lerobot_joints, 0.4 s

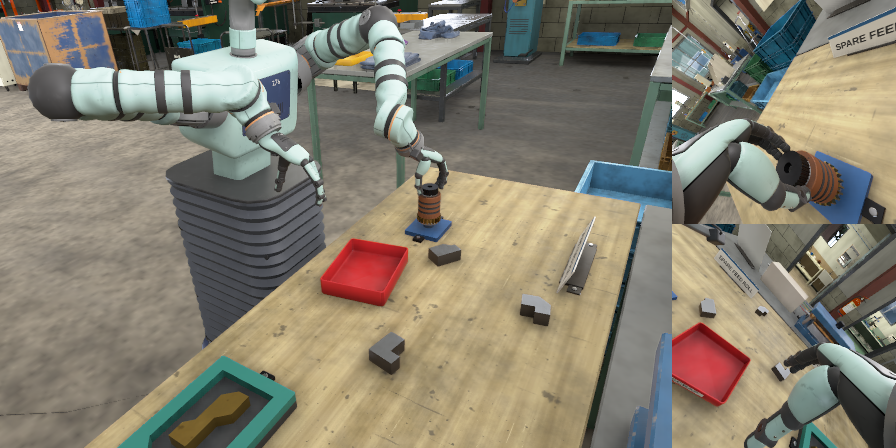R joints 101 104 -84 133 -125 71 -140, 451 -307 227, 0 0 -100, 100 0 0, 81, tips 13 -10 103, 18 89 104, 3 90 105. L joints 125 15 -125 75 134 -92 165, 553 41 113, 0 0 -100, -41 -91 0, 46, tips 13 -10 104, 18 -68 105, 3 -69 105. Torso joints 212. Base. Camera 969 -909 594, -52 71 -48, 82 56 -6
{"right_j1.pos": 101.1, "right_j2.pos": 103.5, "right_j3.pos": -84.3, "right_j4.pos": 132.8, "right_j5.pos": -124.9, "right_j6.pos": 71.4, "right_j7.pos": -140.1, "right_grip.pos": 100, "right_thumb_x.pos": 12.6, "right_thumb_y.pos": -10.3, "right_thumb_z.pos": 103.3, "right_index_x.pos": 17.8, "right_index_y.pos": 89.0, "right_index_z.pos": 104.3, "right_middle_x.pos": 3.4, "right_middle_y.pos": 89.6, "right_middle_z.pos": 105.3, "left_j1.pos": 125.1, "left_j2.pos": 15.4, "left_j3.pos": -125.0, "left_j4.pos": 74.6, "left_j5.pos": 133.8, "left_j6.pos": -91.7, "left_j7.pos": 164.6, "left_grip.pos": 57, "left_thumb_x.pos": 12.9, "left_thumb_y.pos": -10.2, "left_thumb_z.pos": 104.0, "left_index_x.pos": 18.3, "left_index_y.pos": -68.5, "left_index_z.pos": 105.0, "left_middle_x.pos": 3.0, "left_middle_y.pos": -68.9, "left_middle_z.pos": 105.0, "t1.pos": 212.4, "forward.pos": 0.0, "left.pos": 0.0, "turn_left.pos": 0.0}

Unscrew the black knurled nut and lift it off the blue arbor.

{"right_j1.pos": 101.0, "right_j2.pos": 103.4, "right_j3.pos": -84.4, "right_j4.pos": 132.7, "right_j5.pos": -125.0, "right_j6.pos": 71.2, "right_j7.pos": -140.0, "right_grip.pos": 100, "right_thumb_x.pos": 12.6, "right_thumb_y.pos": -10.3, "right_thumb_z.pos": 103.3, "right_index_x.pos": 17.8, "right_index_y.pos": 89.0, "right_index_z.pos": 104.3, "right_middle_x.pos": 3.4, "right_middle_y.pos": 89.6, "right_middle_z.pos": 105.3, "left_j1.pos": 122.1, "left_j2.pos": 32.6, "left_j3.pos": -118.0, "left_j4.pos": 97.9, "left_j5.pos": 90.6, "left_j6.pos": -68.4, "left_j7.pos": 133.5, "left_grip.pos": 57, "left_thumb_x.pos": 13.5, "left_thumb_y.pos": -9.7, "left_thumb_z.pos": 103.9, "left_index_x.pos": 18.2, "left_index_y.pos": -67.9, "left_index_z.pos": 105.0, "left_middle_x.pos": 3.0, "left_middle_y.pos": -69.0, "left_middle_z.pos": 105.0, "t1.pos": 212.5, "forward.pos": 0.0, "left.pos": -0.1, "turn_left.pos": 0.0}
